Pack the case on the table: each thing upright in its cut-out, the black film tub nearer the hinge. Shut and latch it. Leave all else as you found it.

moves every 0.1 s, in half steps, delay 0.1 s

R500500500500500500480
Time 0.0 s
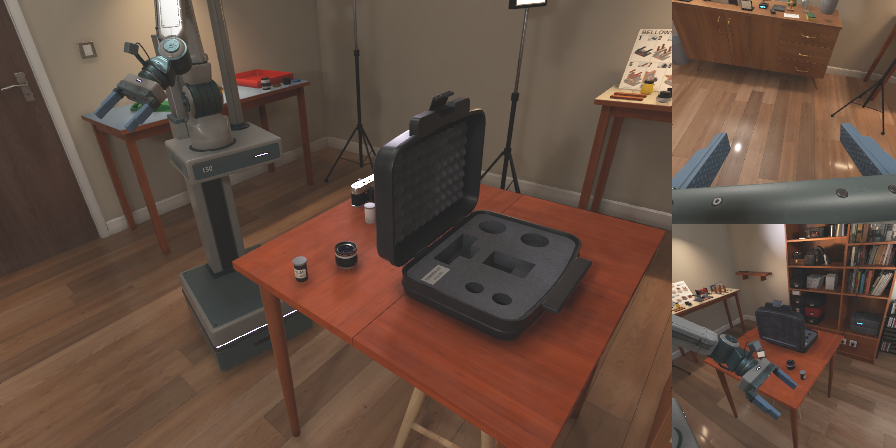C530 R362557495445550433418483555110e381475603

R511502496501494502500
R530504493503486505500
R550508487504476509500
R563510484505468512500
R568510483507464512500
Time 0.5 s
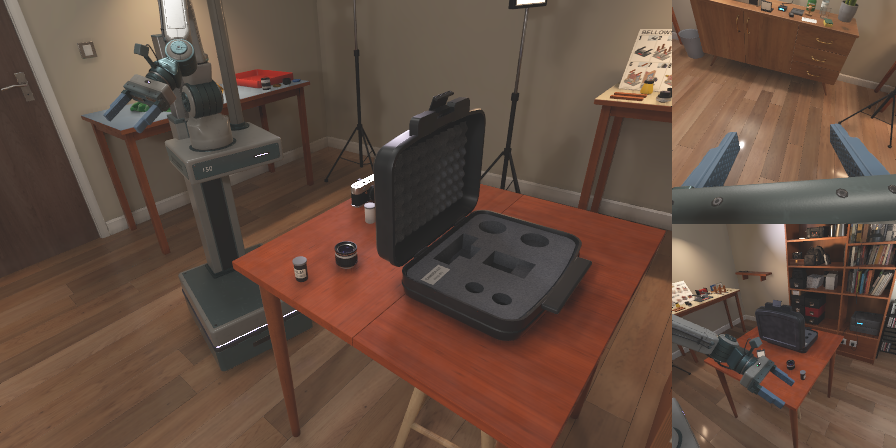C530 R370558493451549428413477543090e382475603

R572510482507464512500
R572510482507464512500
R572510482505464512500
R572510484505464512500
R573512486507464512500
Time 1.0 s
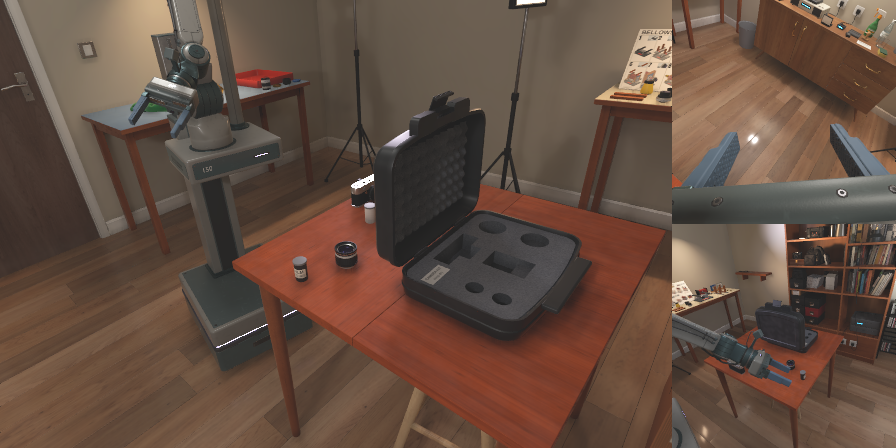C530 R389561488472549418407465511090e384476601

R573512488507464512500
R572514492505464514500
R571516496507464514500
R572518500507466516500
R569518504506466518500
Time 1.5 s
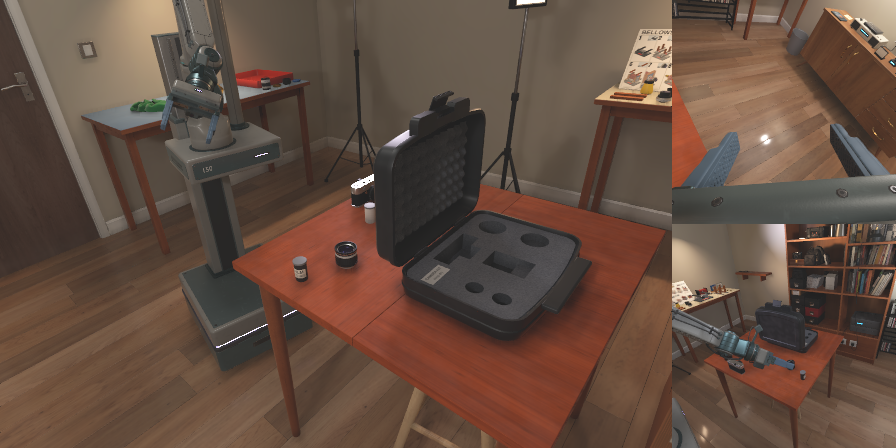C530 R409565486494553415415453477090e388476598

R570518506506466518500
R552514506505476514500
R522506503
R504500501500498500500
hold
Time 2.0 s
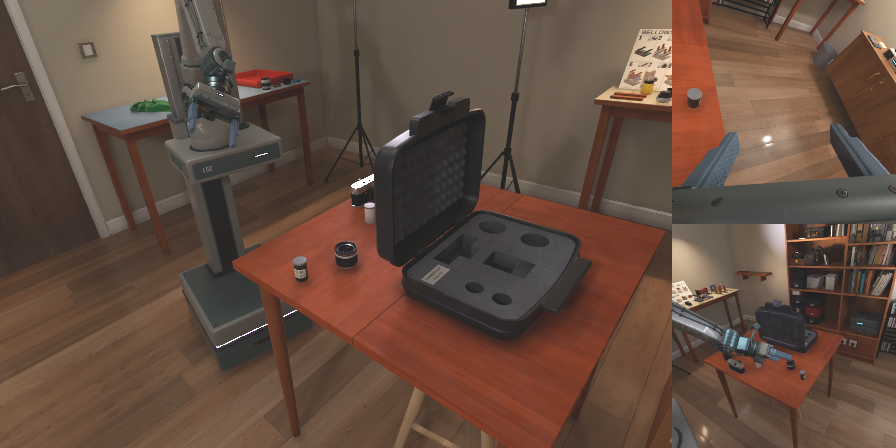C530 R422568487504556417427445459090e392477595

hold
R504502501500498500500
R527510506503486507500
R555518513505472515500
R568520516506466520500
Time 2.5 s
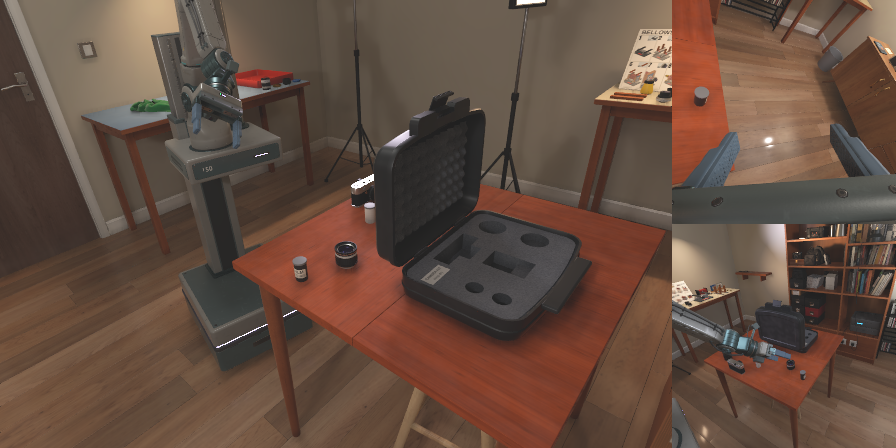C530 R426570488509557418432443454090e392477595

R566522518504468519500
R563522519504468519500
R565520519504466519500
R565520521504466519500
R560522524502466519500
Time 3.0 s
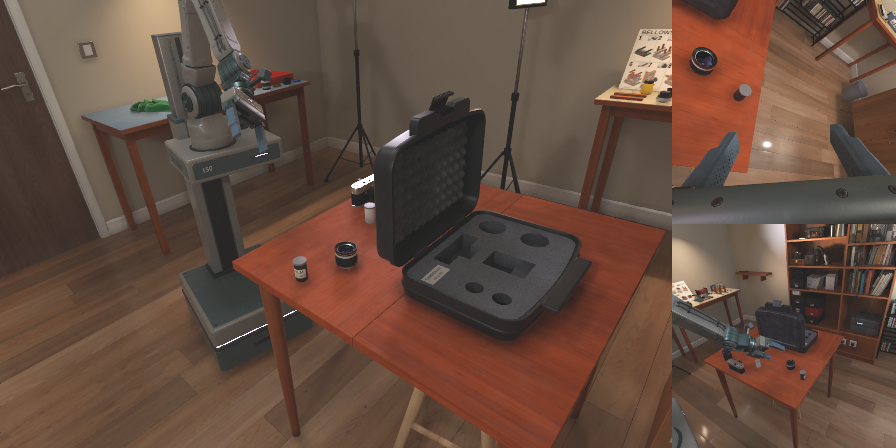C530 R444575493522562425462435434090e397478592

R560520524502466519500
R558518526502468519500
R557520528500468518500
R557520530498466518500
R555520529500466518500
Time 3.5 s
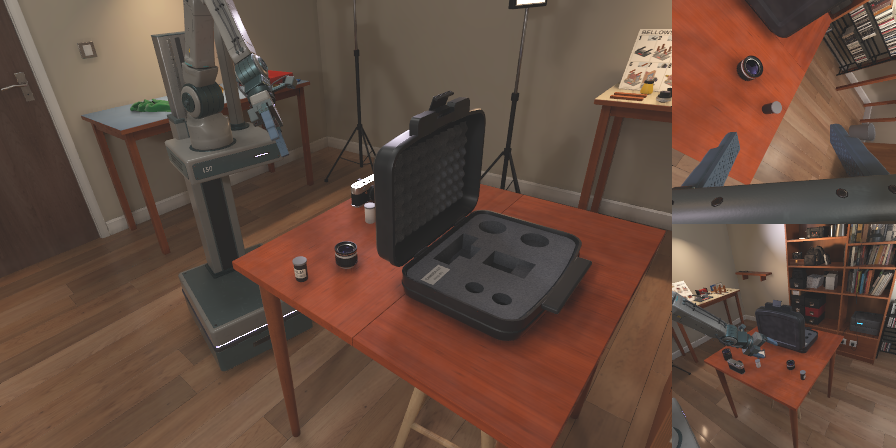C530 R461582501533568435500431428090e404481590

R555518529500466518500
R554518531498468518500
R552518531496468518500
R552518533496466518500
R550518532496466518500
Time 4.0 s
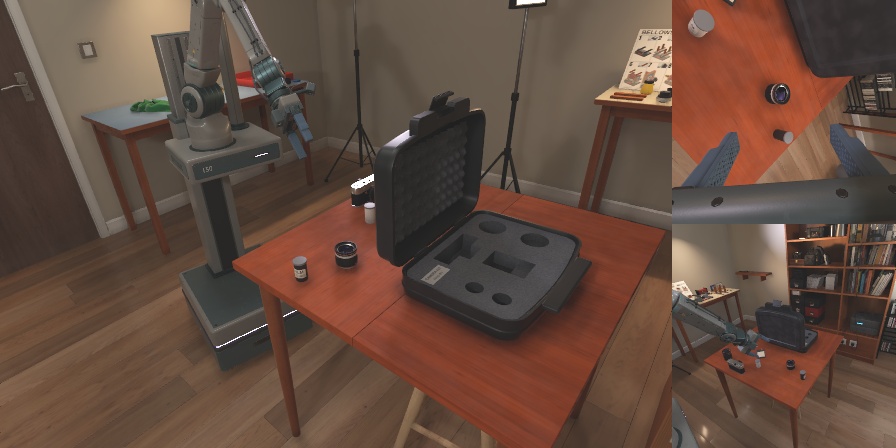C530 R475586509539573444531432434090e411482590

R549516534496466518500
R549516534496466518500
R549516534496466518500
R547516536494466517500
R547514536492466517500
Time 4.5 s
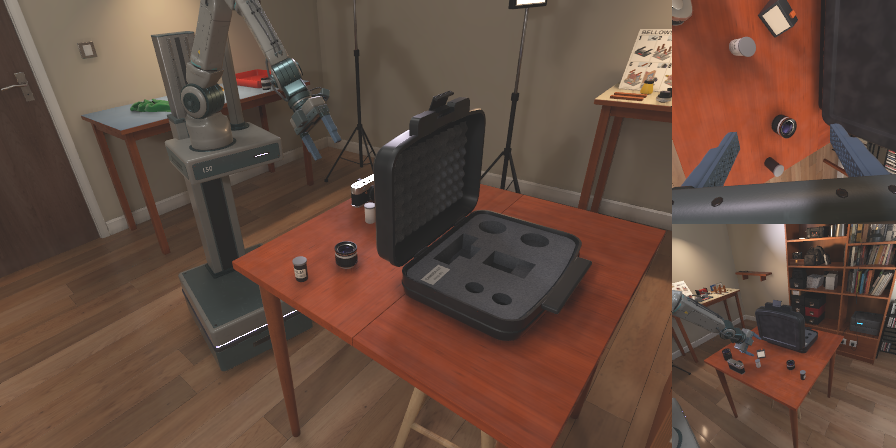C530 R488591518543578454561438452090e419485592

R545514535492468517500
R545514537494468515500
R545514537494466515500
R543514537492466515500
R544514539490464514500
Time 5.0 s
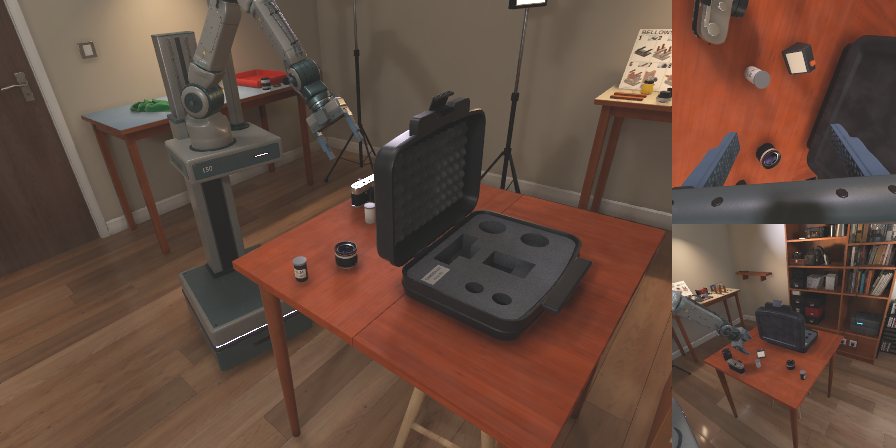C530 R501595528544581462582446479090e426488595

R546512540490464514500
R543512537490466514500
R542512539491466512500
R542510539489466512500
R542510541489466512500
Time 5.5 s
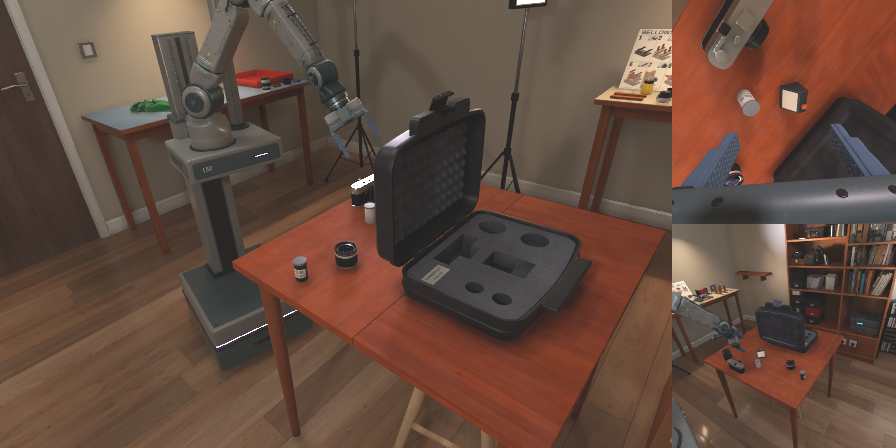C530 R513598539545584469589457512090e433492597

R543510543489466512500
R542508541489466512500
R542508541489466512500
R541508543489466510500
R541508545488464509500
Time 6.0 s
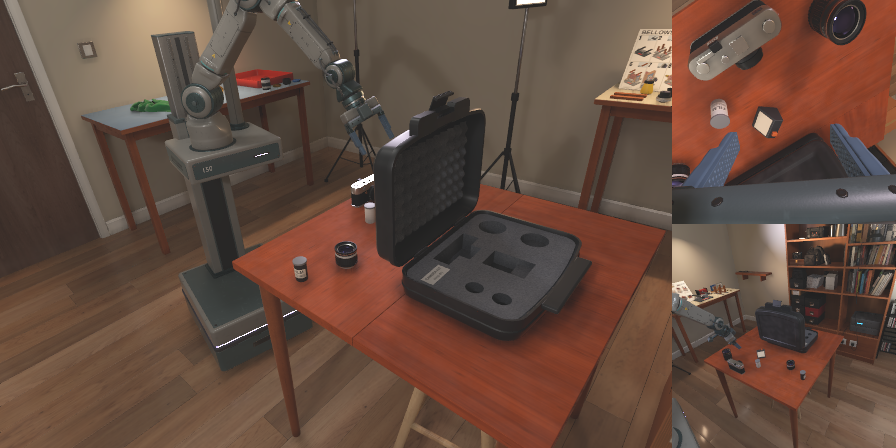C530 R525601550544586474584470545090e439496600

R539506544488464509500
R541506545488466509500
R541506545488466509500
R540504546488464509500
R538504546486464507500
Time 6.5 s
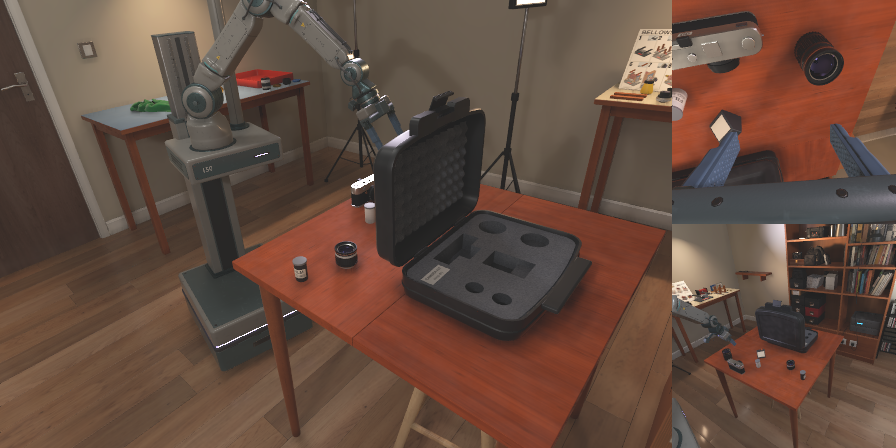C530 R537603564544587479564486576090e445501603

R540504548486466507500
R540508548486466507500
R539516544488468505500
R530530528493478504500
R518542512495488503500
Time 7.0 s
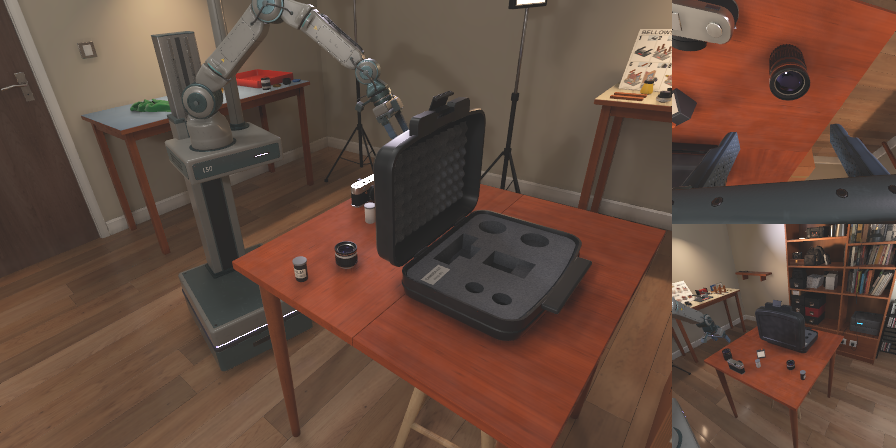C530 R547607576544588482539499592090e451506606

R507530504
R502510500
hold
hold
R502520500500500500490
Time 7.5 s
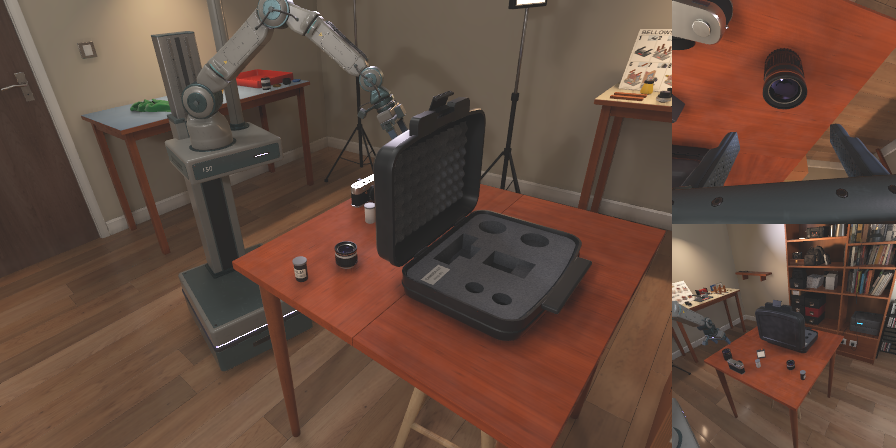C530 R548611576545588482538500593090e453509606

R504540501
R506556501
R508564502
R508562500500500498500
R511556498
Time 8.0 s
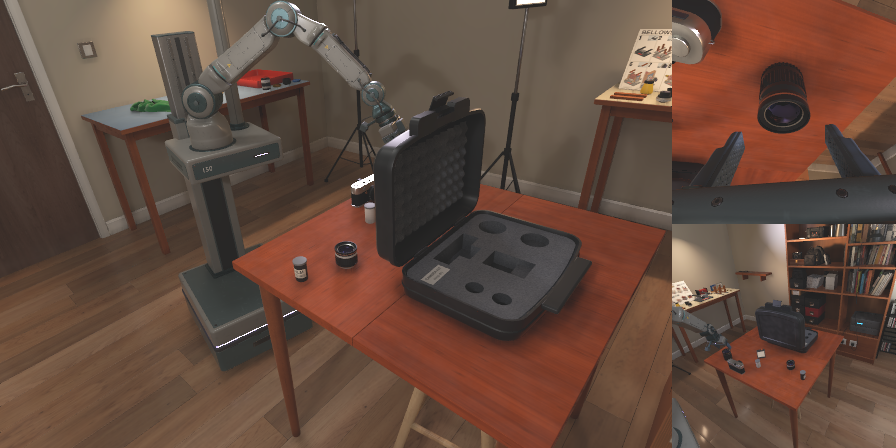C530 R550624577545588482538500593080e458515606

R509546498
R505534497
R503516497
R500504498
hold
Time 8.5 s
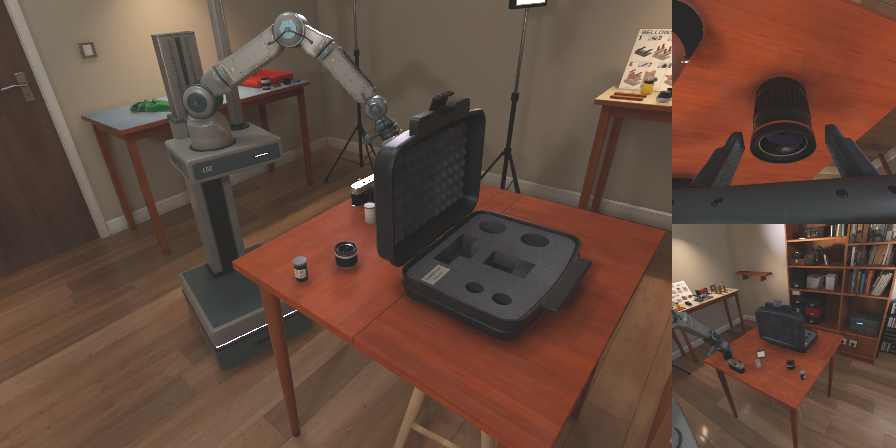C530 R552633576545587482538500593080e463523605

hold
R500500500500500500460
R500498500500500500460
R500498500500500500460
R500500500500500500490
R500484500500500500490
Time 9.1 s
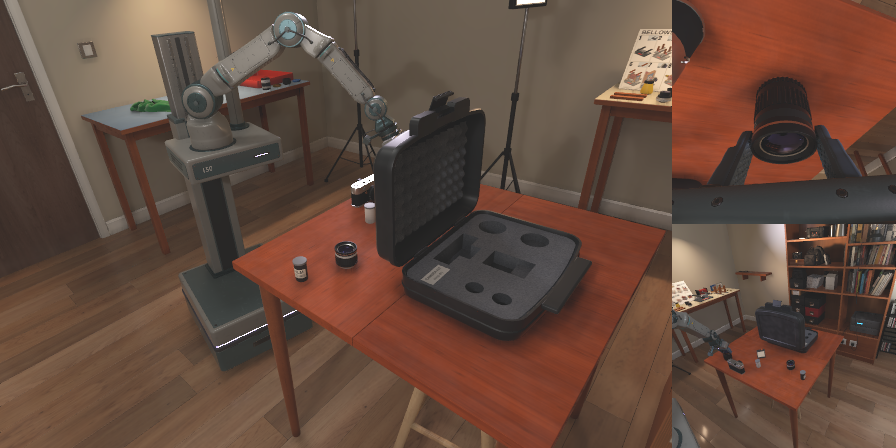C530 R552633576545587482538500593059e463523605

R498460500500500500490
R487432501
R466414506500498500500
R442416509500496500500
R422434510500496500500
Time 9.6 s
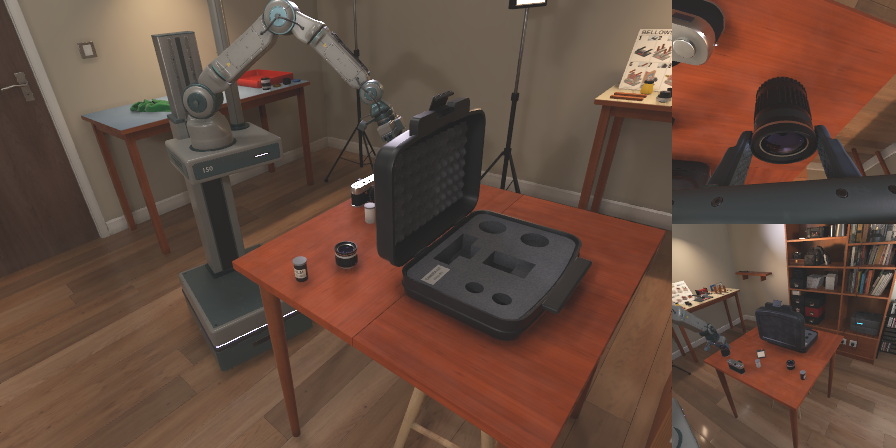C530 R547619577545587482537500593059e457513605

R409450503500496500500
R403460492500496500500
R402464479500496500500
R405468467500496500500
R407470458500496500500
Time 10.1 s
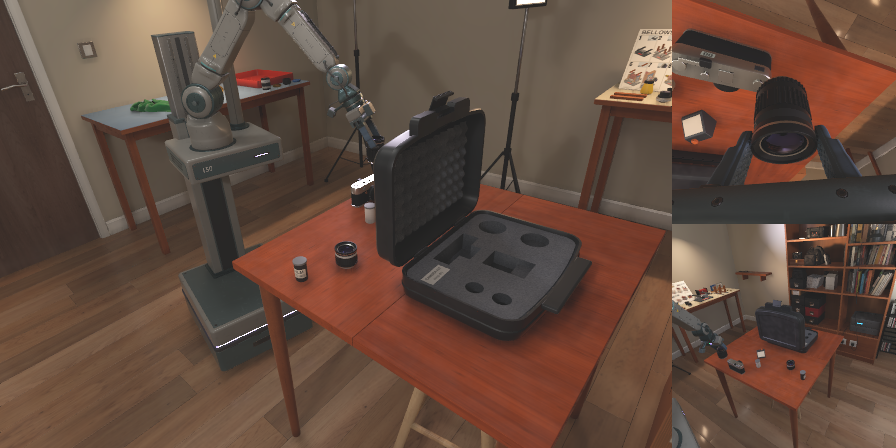C530 R521607575546587484533500594059e437494603

R409472450500496500500
R412472446
R414472445500496500500
R425476454
R441480463500498500500
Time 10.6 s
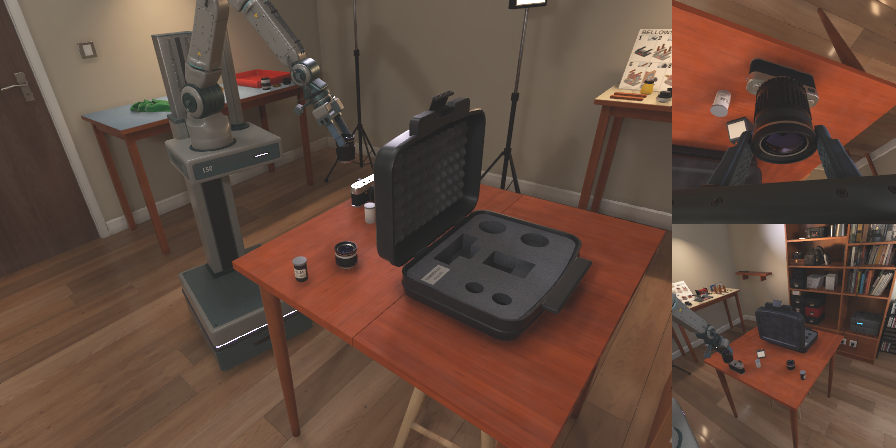C530 R497600561547587485530500595059e416484591

R464486477
R484494490
hold
hold
hold
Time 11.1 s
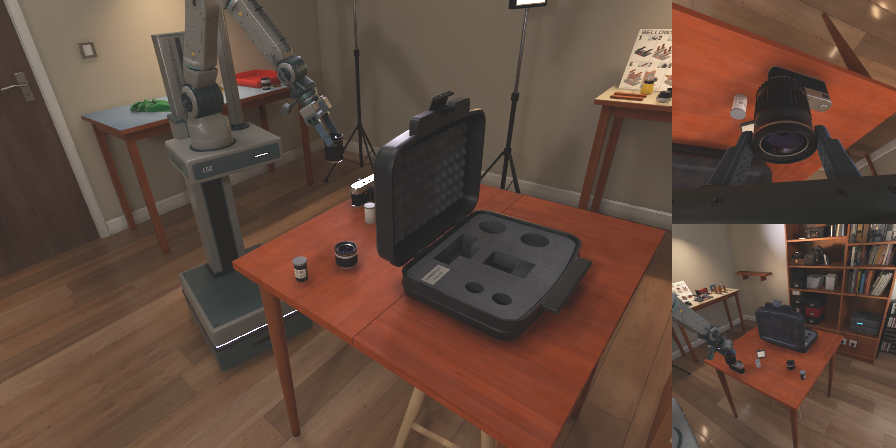C530 R491598557547587485529500596059e408482587

B501500498
B505500492
R500498498 B510500483
B515500473
B520499464
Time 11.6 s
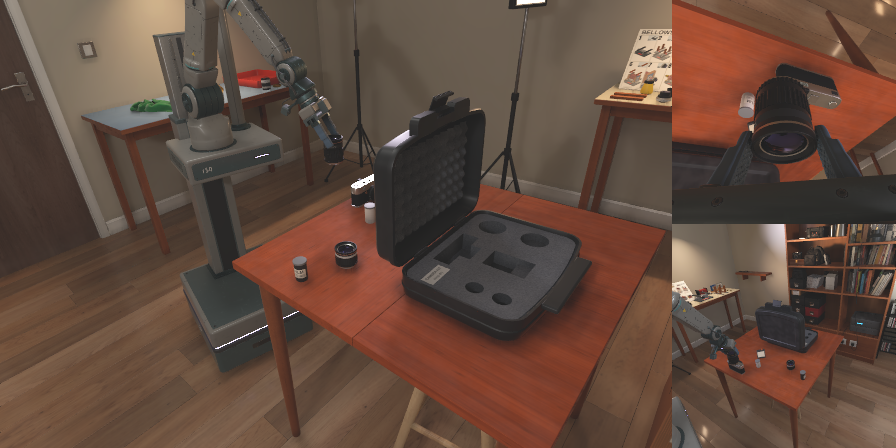C530 R490598550546587484532500595059e408482585

B525499456
R499498498 B529499450
B533498444
R498498500 B537498437
B540497432
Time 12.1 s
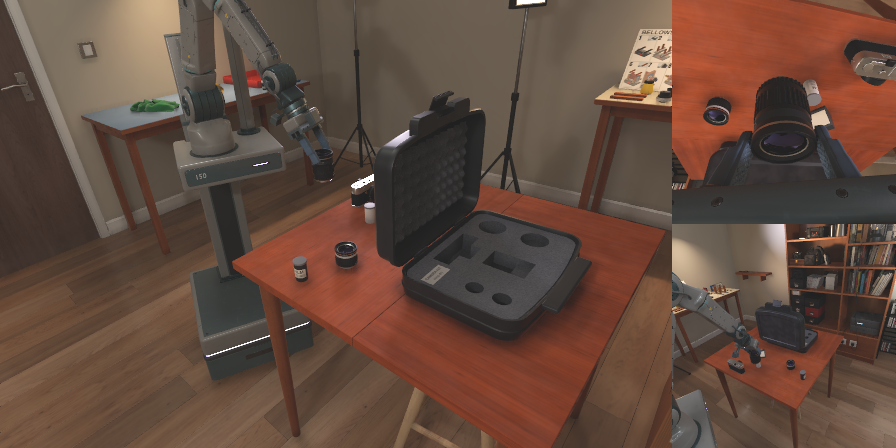C530 R482597516542587476549500587059e408482567

B543497428
R498498500 B545497424
B546497423
B547496420
R498498500 B548496418
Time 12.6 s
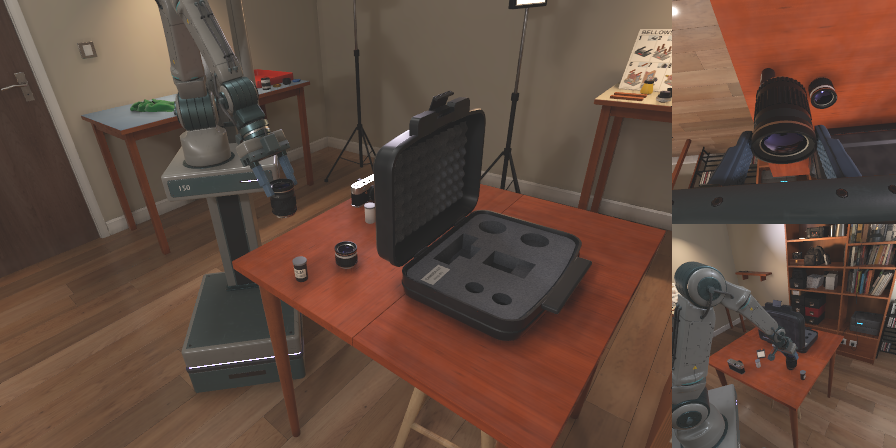C530 R458598468534587465572500570059e401482538

B548496419
B548496421
B546496423
B544496426
B542497430
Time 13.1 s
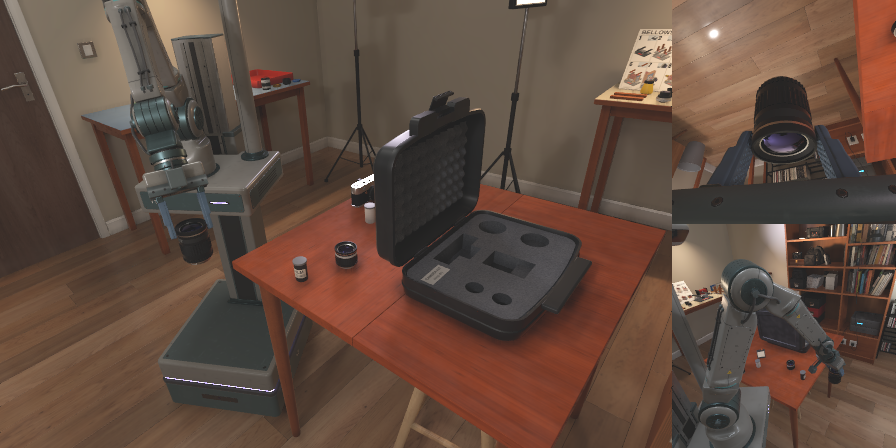C530 R416598425521587456590500544059e384482509

B540497435
B536497440
B532498446
R501496502 B528498454
B524498461
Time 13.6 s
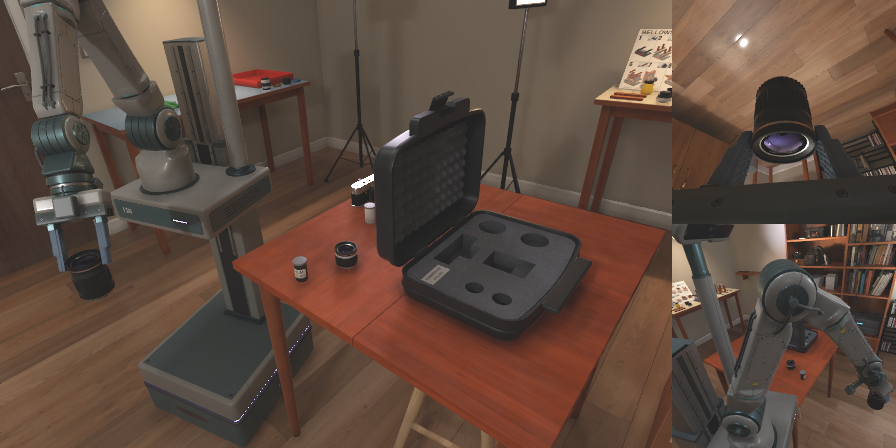C530 R377598402511587452598500522059e364482491

B519499468
R501498502 B514499478
B509499485
R504498501 B504499491
B502499498
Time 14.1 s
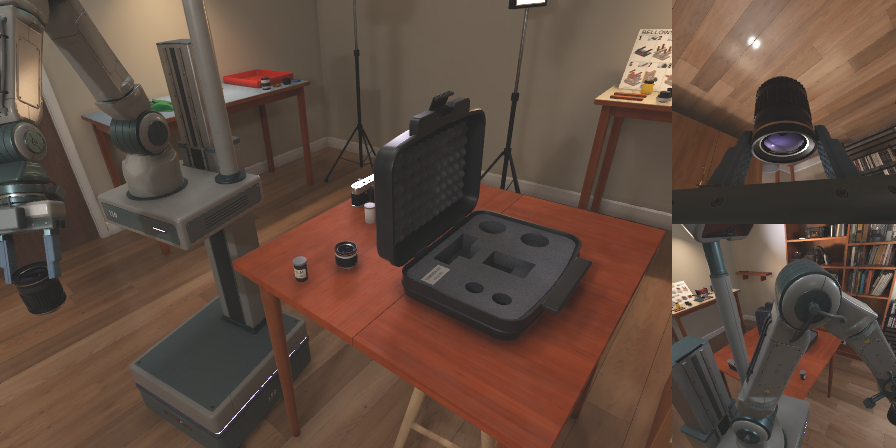C530 R361598395506587452599500513059e355482484

B505499505
B510499512
B514499521
R500498500 B518500529
B522500536
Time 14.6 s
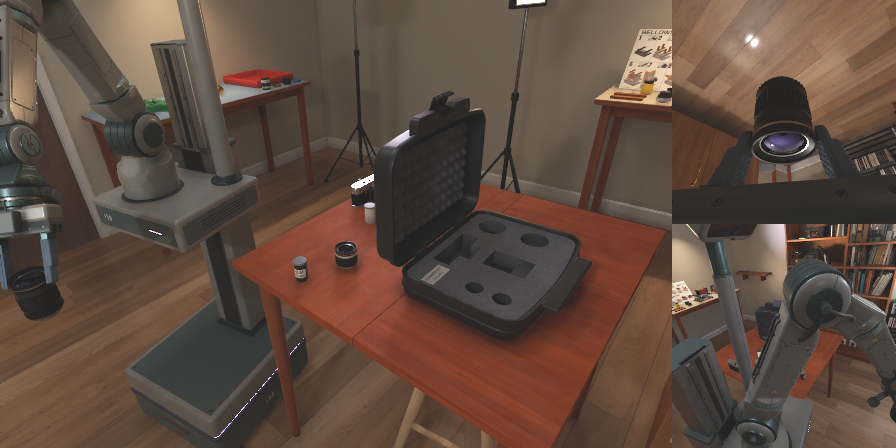C530 R363598391508587452599500516059e354482480

B527500542
B530501549
R502498500500498500500 B534502557
B537502562
B541503565
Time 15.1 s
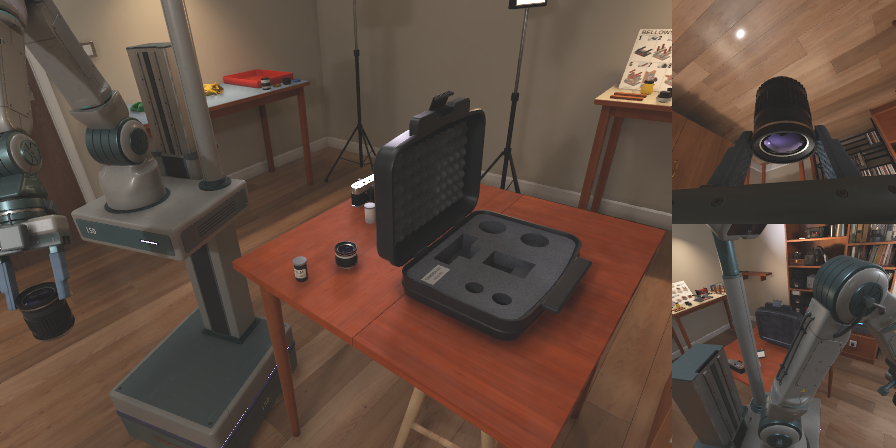C530 R377597378515587454595500532059e354482465

B544503569
B547504573
B550505575
B553505578
R502500500 B555505578
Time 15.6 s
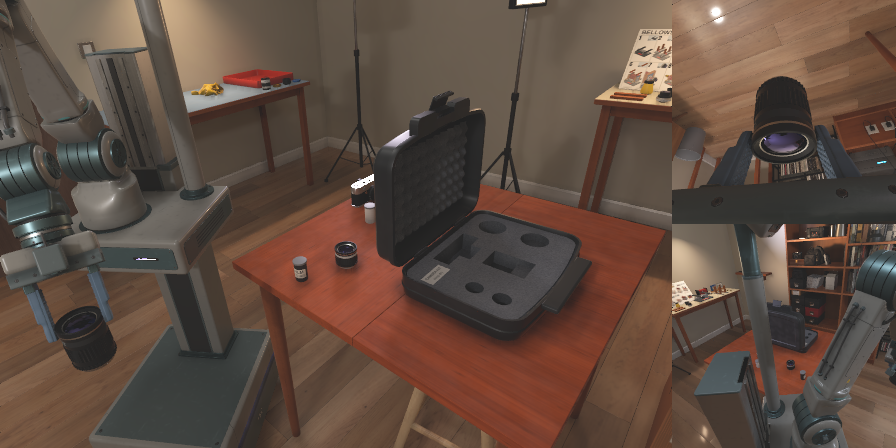C530 R405597361526587459584500555059e360482441

B556506580
B557506582
B559506582
B560506581
B561506583
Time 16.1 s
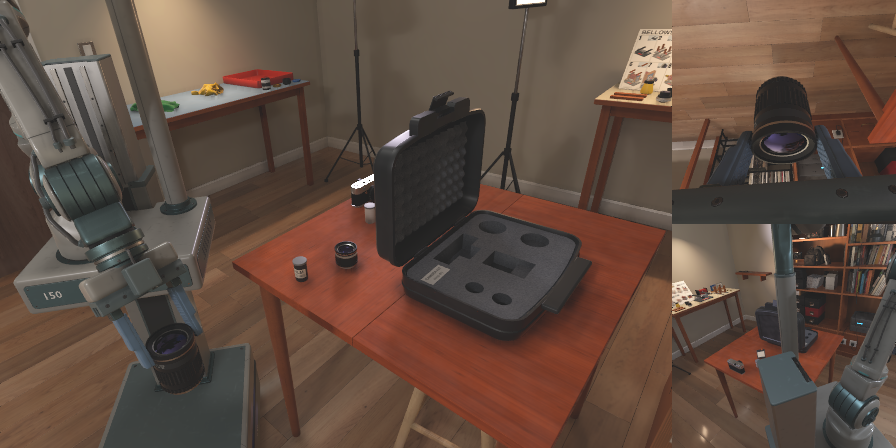C530 R447598350539587470561500580059e380482407

B561506582
B561506582
B561506581
B560506581
B559506579
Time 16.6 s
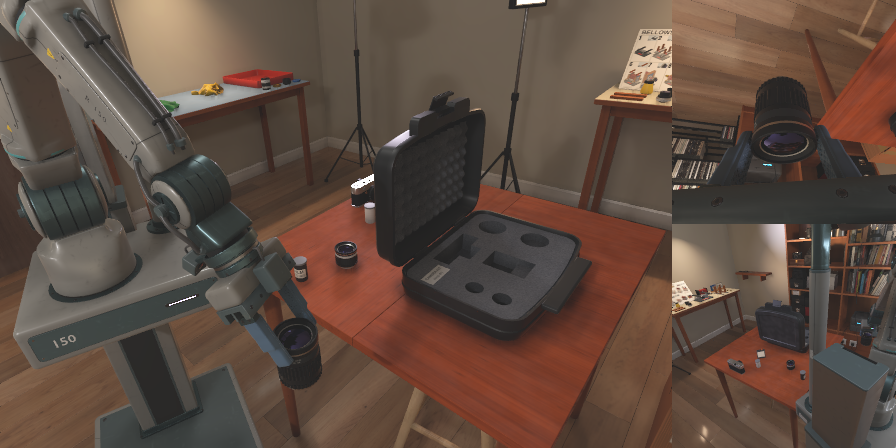C530 R484598352546587483535500594059e400482389

B558506578
B557506575
B555505573
B553505569
B550505565
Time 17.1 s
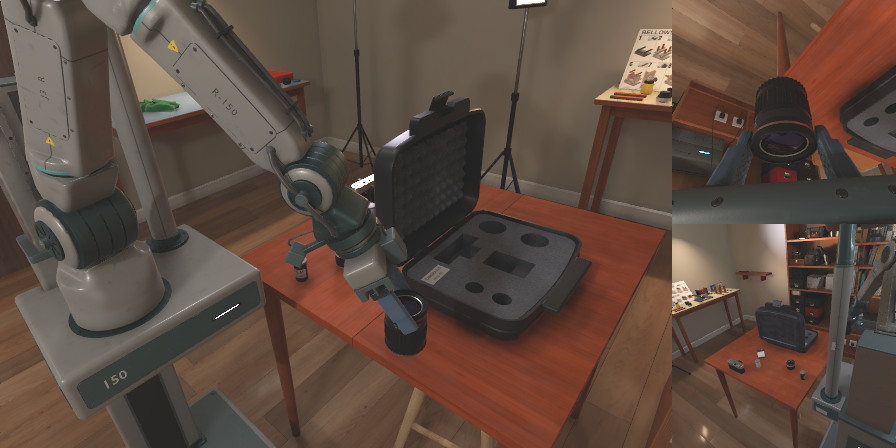C530 R521598365549587497505500600059e430482375

B547504561
B545504555
R499496498 B542503551
B539503547
B535502542
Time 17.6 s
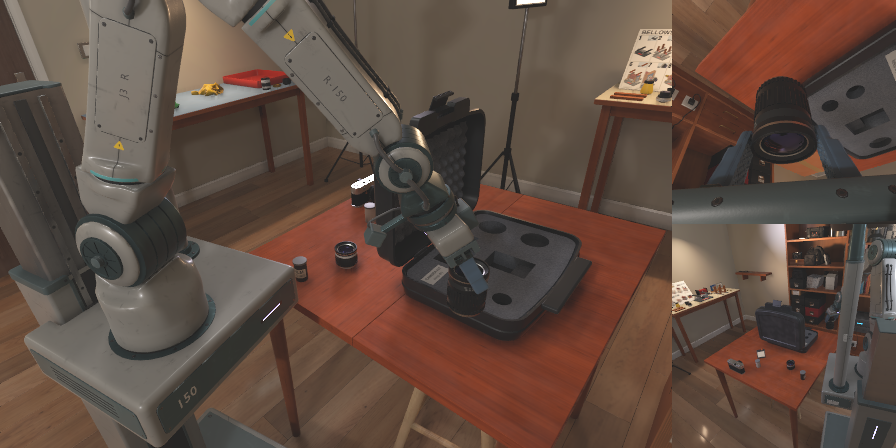C530 R547598384548587509480500598059e457482371

B532502537
B528502531
B524501526
R498498500 B520501520
B516501516
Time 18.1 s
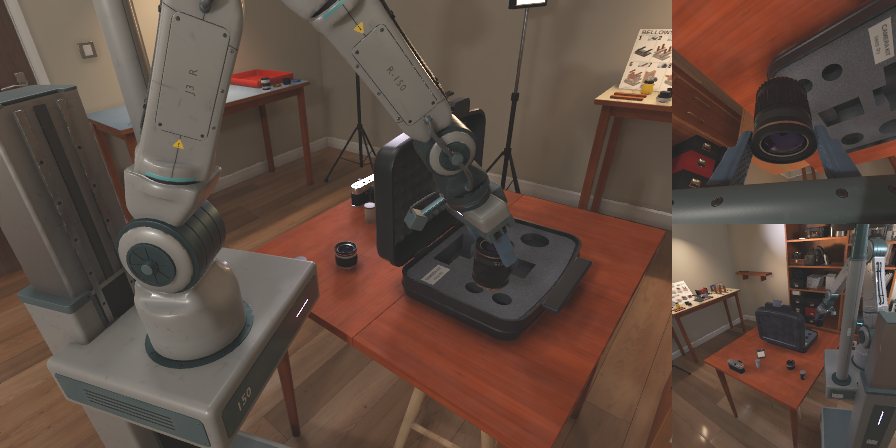C530 R560598398546587517465500594059e474482372

R499498498 B512501512
B508500507
B503500503
hold
hold
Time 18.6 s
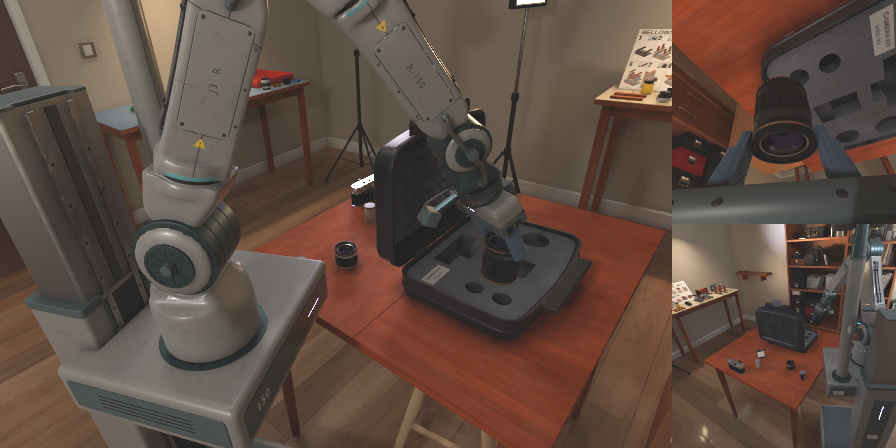C530 R564598401545587518462500593059e480482372

R500498500
hold
hold
hold
hold
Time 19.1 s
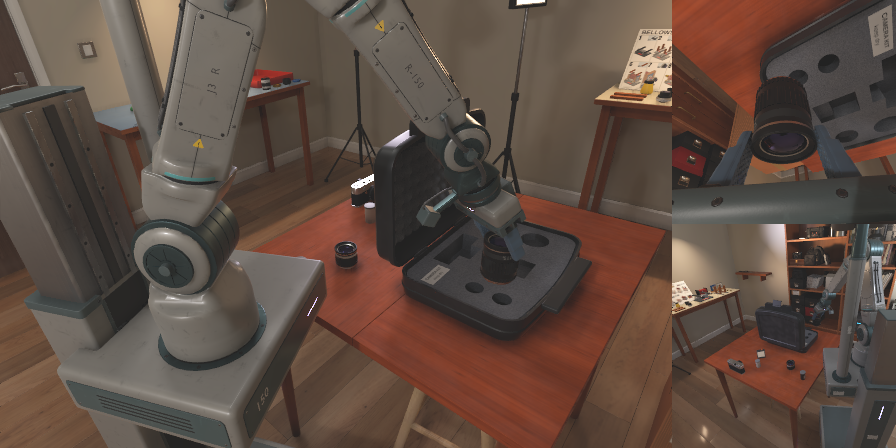C530 R564598401545587518462500592059e480482372

hold
R507500522500494500500
R518504547500488500500
R529510570500482500500
R534514584500476500500
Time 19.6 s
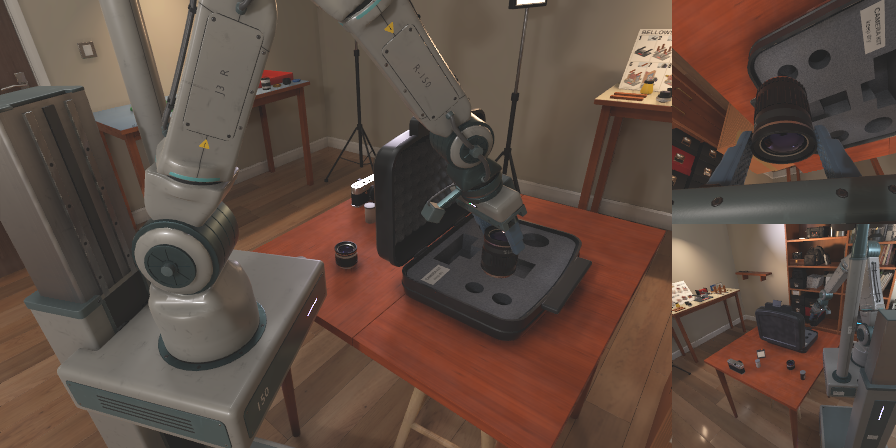C530 R566599408544587521456500590059e483483374

R536514591500474498500
R536514593500474498500
R536514593500476500500
R536514593502476500500
R536514593502474499500
